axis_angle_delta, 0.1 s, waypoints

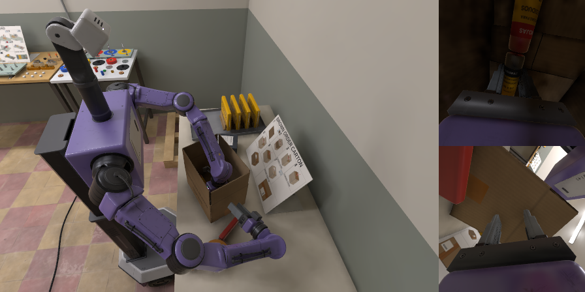R 469 -260 137, -38 92 -12, -68 -19 71, 49. L 400 -142 34, -20 -6 -98, 94 26 -21, 33. Base. Camera 288 -663 961, 18 67 -72, 97 -25 1

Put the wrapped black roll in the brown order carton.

right position: 0.0 0.1 0.0; rotation: 0.15 0.99 0.01 0.7
left position: 0.0 0.1 -0.2; rotation: -0.29 -0.04 0.96 0.4; gripper: 4.4
base: 0.0 0.0 0.0
